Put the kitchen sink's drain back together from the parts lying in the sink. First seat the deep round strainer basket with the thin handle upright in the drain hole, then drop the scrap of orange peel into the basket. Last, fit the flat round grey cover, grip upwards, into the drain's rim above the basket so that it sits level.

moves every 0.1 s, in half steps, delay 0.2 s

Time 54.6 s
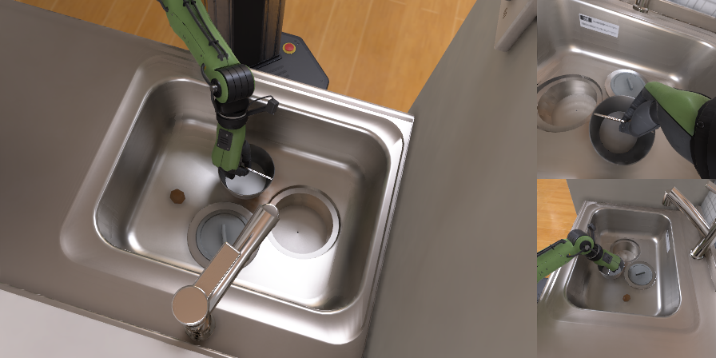C567 R501765366533595503456518412000t515540625i517552626m506543574r490540566e459713452

R553470463499490498500m500500497
R571488450499484498500m500500497r500500497
R582500440499480498500i502491496m500500497r500500497
R584508439499480498500t501510497m500500497
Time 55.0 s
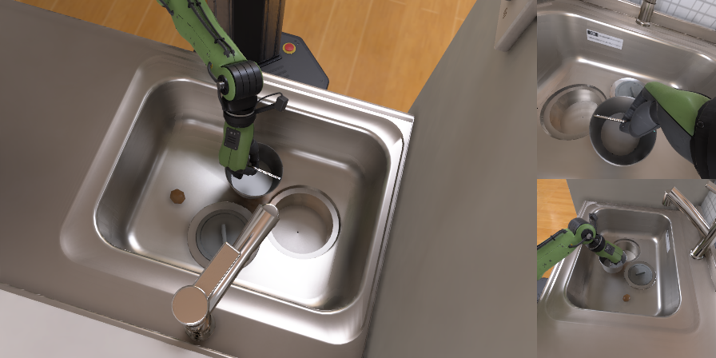C567 R507757362533594503458517411000t515540624i517551625m506543572r490540563e464713447

R579514444499480498500i501492497m500500497r500501497
R569516451499482498500t501509497m500500497r500501497
R558516459499486498500i501491497m500500497
R542514468499490498500m500500497r500501498
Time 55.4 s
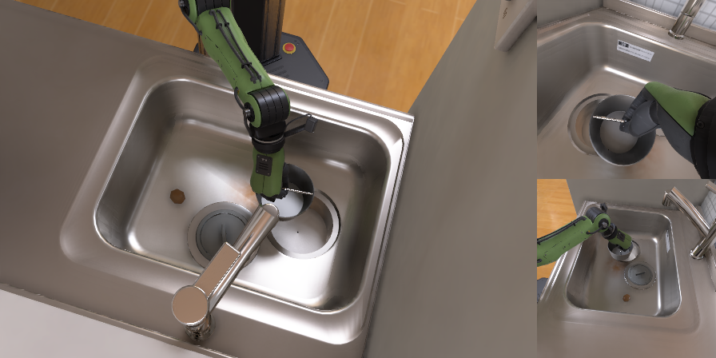C567 R524758350534594508471518406000t515541624i517550625m506543568r490540560e480711436

R529512477499494498500m500500497r500501498
R518508487499496498500m500501498
Rm500501498r500501499
hold
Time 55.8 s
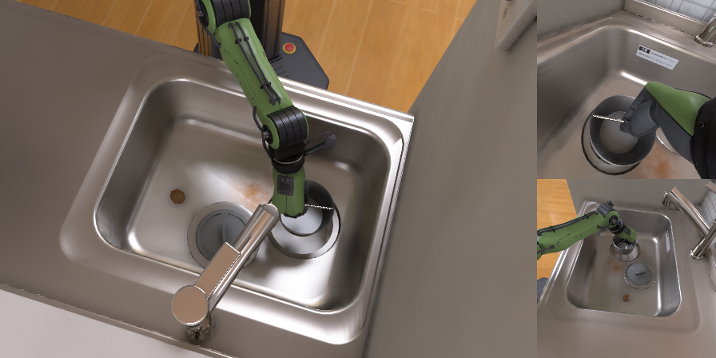C567 R534762343533594510479518404000t514541624i517550625m506544565r490542557e489707428

hold
R498500501500500500500
R500502500
R499514498
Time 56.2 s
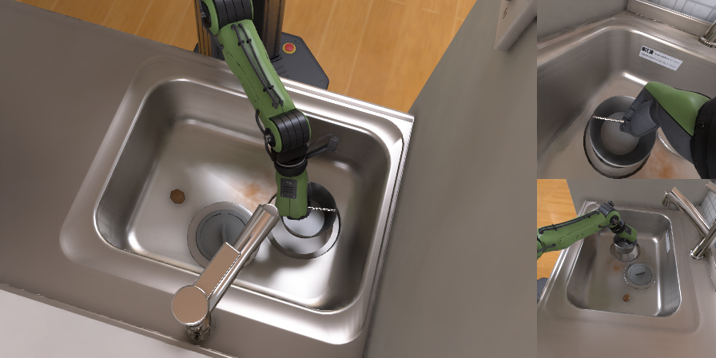C567 R535762342534594510480518404000t514541624i517550625m506545563r490543556e490707427

R498530496
R497546499
R499554498500498500500
R499558498
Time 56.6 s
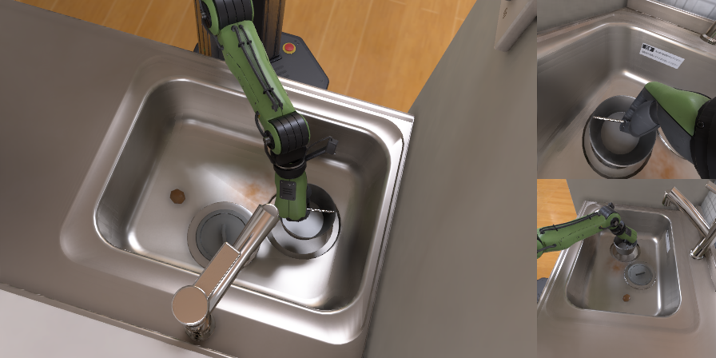C567 R535765342534594510480518404000t514541624i517550625m506545563r490543556e490706427

R499560498500498500500
R498556501500498500500
R500548500
R500540500498498501500
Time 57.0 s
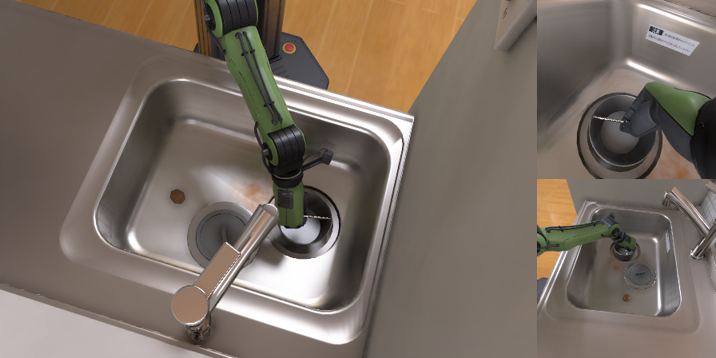C567 R535777342533594511481518404000t514541624i517550625m506545563r490543556e492704424

R500532500
R500522500500498500500
R500514500
R498510501
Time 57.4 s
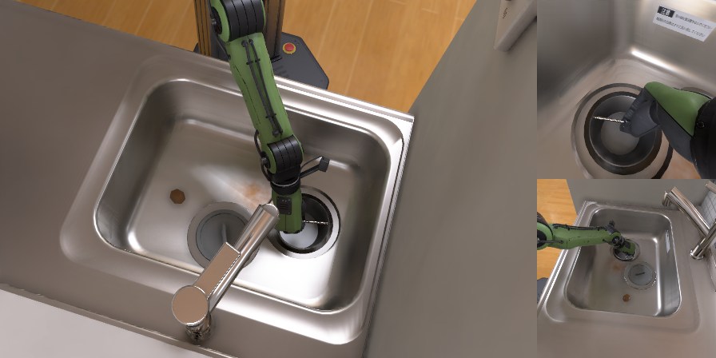C567 R535786342533594511482518403000t514541624i517550625m506545563r490543556e496700419

R497506499
R499502498
hold
R500500500
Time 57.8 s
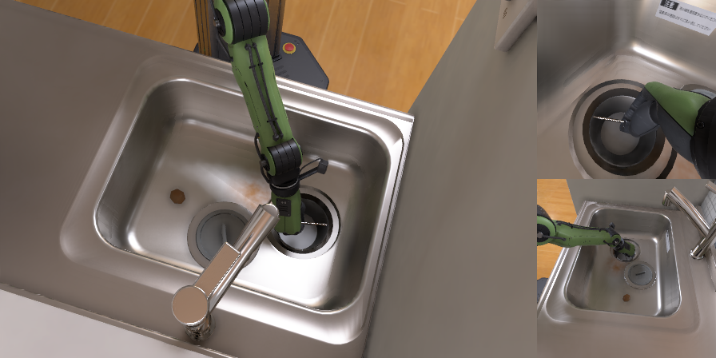C567 R535789342533594511483518403000t514541624i517550625m506545563r490543556e498698416

hold
Rt501507498i501493498
Rt500502499i500498499
Rt500499500i500501500
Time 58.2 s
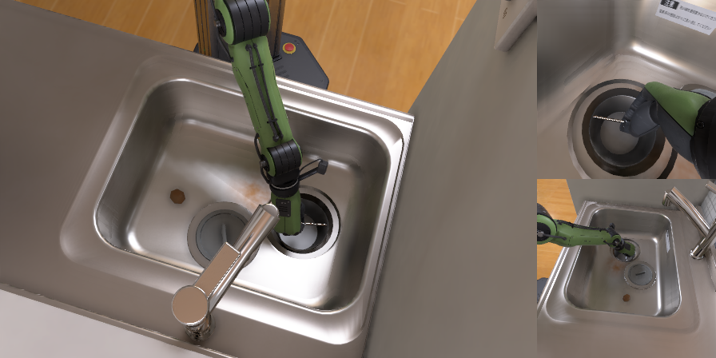C567 R535789342533594511483518403000t514541624i517550625m506545563r490543556e498698416

Rt500499500i499502500
Rt500499500i499506501
Rt501498499i499509501
Rt501489499i498519500m500499505r500498504
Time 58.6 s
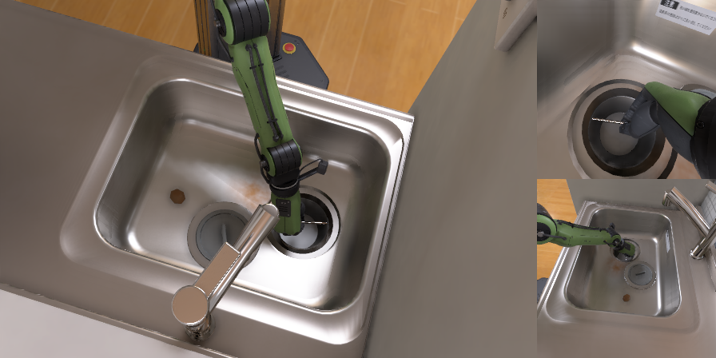C567 R535789342533594511483518403000t514537625i517550625m506545563r490543556e498698416

Rt501486499i498522500m500498507r500497506
Rt500491500i498515500m500499506r500497507
Rt500497500i499504499r500499506
Rm500500502
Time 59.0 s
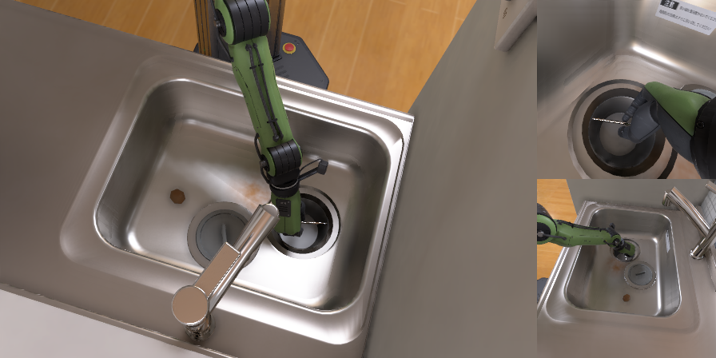C567 R535789342533594511483518403010t515529624i515564626m506543567r490541559e498698416

Rm500500502r500501503
Ri500498500m500500502
Rm500500502
Rm500500502
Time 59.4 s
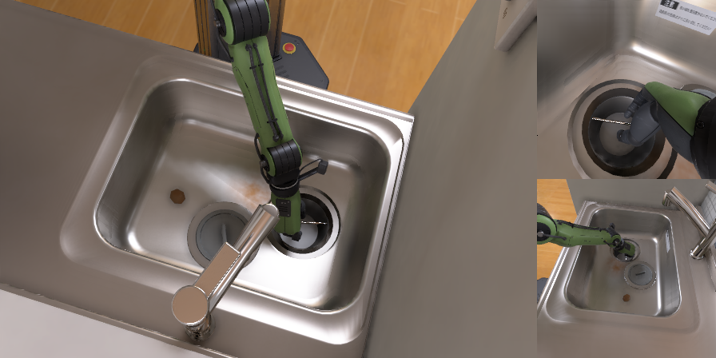C567 R535789342533594511483518403015t515526624i515568625m506543571r490540566e498698416

R500498500m500500502
R502490499501498502500
R502480499m500501502
R502468499502496504500
R500458500500496504500
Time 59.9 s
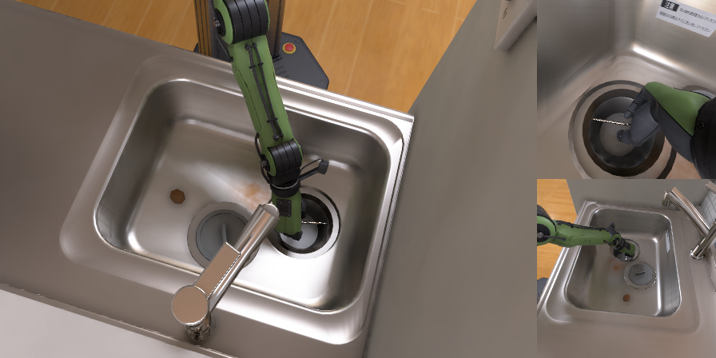C567 R535787341532594512483518403014t515526624i515568626m506542573r490540566e497698416

R498446501500494504500
R489436505499494507500
R470434508496492511500
R447442510494492514500
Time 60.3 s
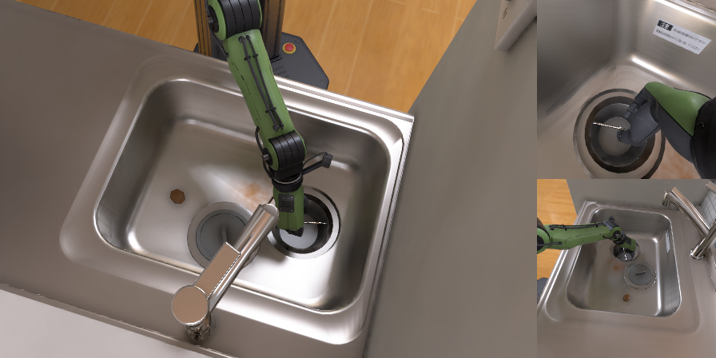C567 R534778342529595513486518403015t515526624i515567626m506543574r490541566e494703422

R424462517493492517500
R409480520494492519500
R401494521493490521500
R401498520494490523500
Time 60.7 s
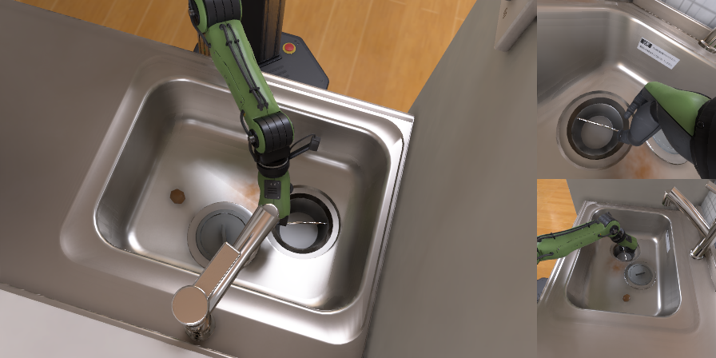C567 R521768344518598510490512401015t515526624i515567626m506543574r490541566e484708429

R399500520494490523500
R399500520491490522500
R399500520491490522500
R399500520492492520500
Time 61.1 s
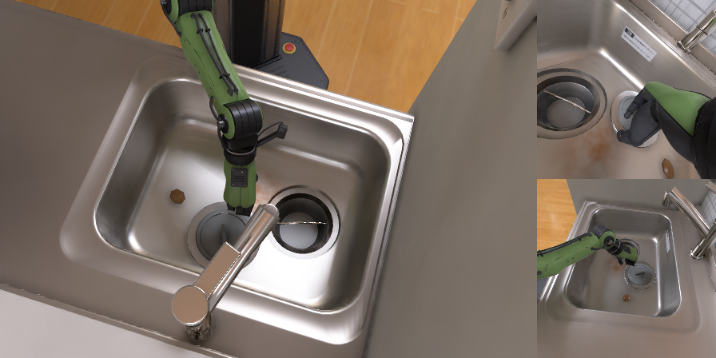C567 R500767348502600506496506400015t515526624i515567626m506543574r490541566e469710436

R401500520492494520500
R405500520493494517500
R417498516494496514500
R431500514495498512500
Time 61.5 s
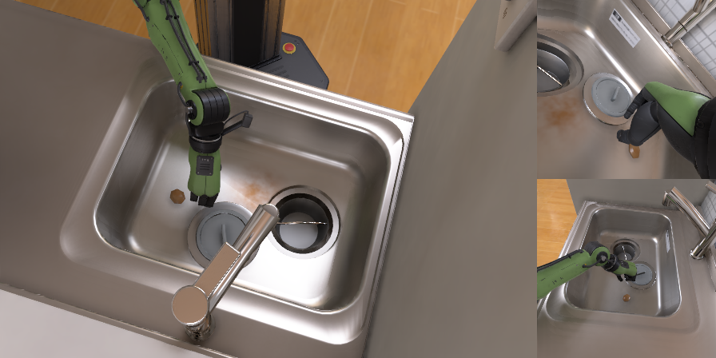C567 R479767352488599499501499400015t515526624i515567626m506543574r490541566e453708442

R447500510497498508500
R461500508498498505500
R479498503
R491498500499500503500
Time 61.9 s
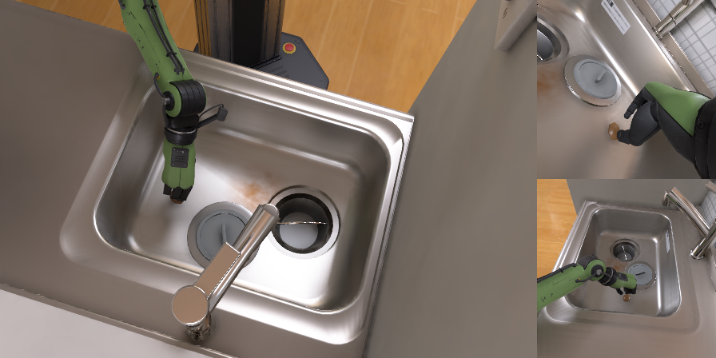C567 R465767355481598496503496400015t515526624i515567626m506543574r490540566e441704446

hold
R500500500
hold
Rt500497501i500506501
R500500500500500500500t500485503i500518502
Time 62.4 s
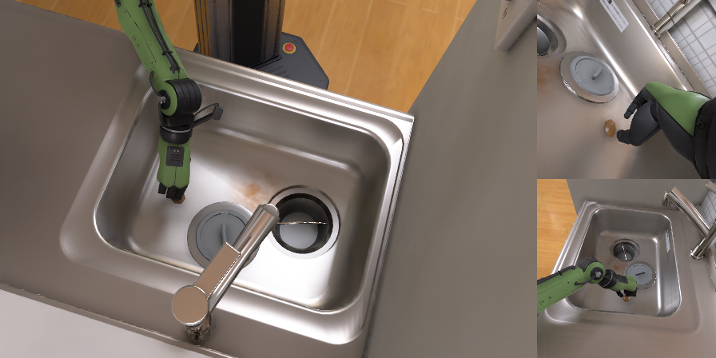C567 R463767355480598495504496400015t515526624i515567626m506543574r490541566e439703446

Rt500472501i499529500
Rt500468498i500529498
Rt501475496i501522496
Ri501511497
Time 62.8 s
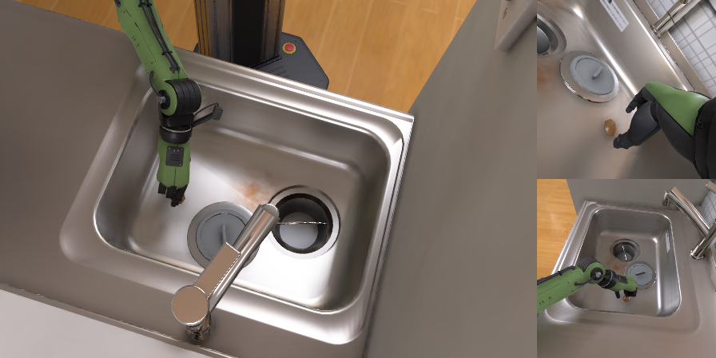C567 R463767355480598495504496400045t515507627i514590627m506543574r490541566e439703446

hold
hold
hold
hold
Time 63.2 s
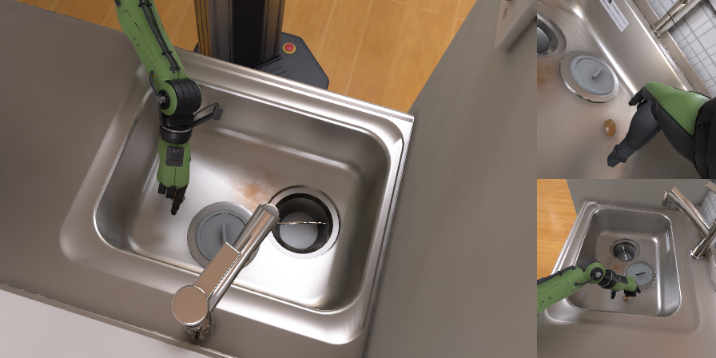C567 R463767355480598495504496400070t516488623i515603625m506543574r490540566e439703446

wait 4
R500510500t499512502i500493501
R500520500501500497500t500517501i500488501
R500526500t500516498
R500524500t500512493
R500522500502498499500t500512485i500494491
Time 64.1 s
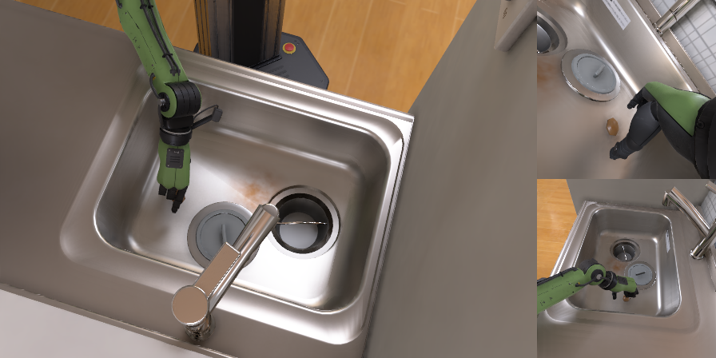C567 R463770355481598495504496400053t515500624i515592627m506543574r490540566e440704446

R501520502t500510485i500491485
R500520500t500504491i501490483
R500518500502500499500t500502497i500498498
R500516500t500504498i500499504m500500498r500500498
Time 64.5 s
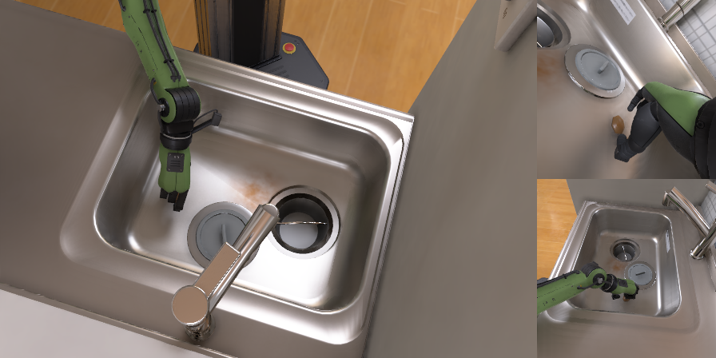C567 R463774355481598496505497400033t516515610i515582615m506543574r490540566e442705446

R500516500t499500500i500500499m499500500r501500500
R498516501t500501501i501496495m500500499r500500499
R500514500t500498500i500501496m500500501r500500501
R500512500500500500500t501501499i500501501
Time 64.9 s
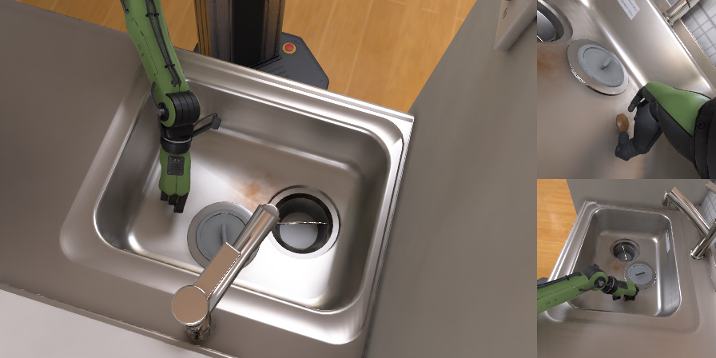C567 R463778355482598497505498400030t515517608i516579613m506543573r490540565e444706445

R500512500t501504498i500499501m500500499r500500499
R500510500500500500500t500505498i500496500m500500497r500500497
R500508500t500504499i500495498
R500508500t500496500i500501496m500500502r500500502
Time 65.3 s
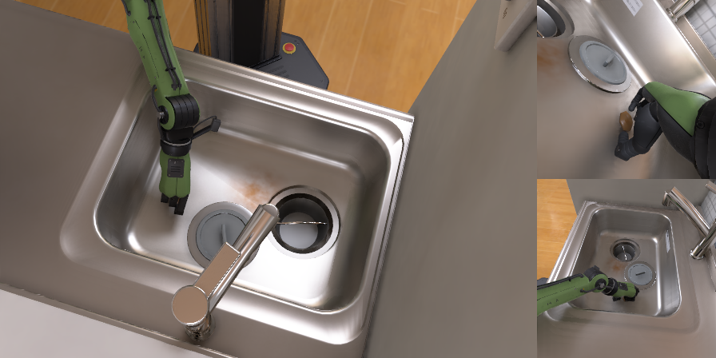C567 R463781355482598498505499400028t516518607i516578612m506543573r490541565e445706445

R500506500500500500500t500495501
R500506500
hold
R500502500
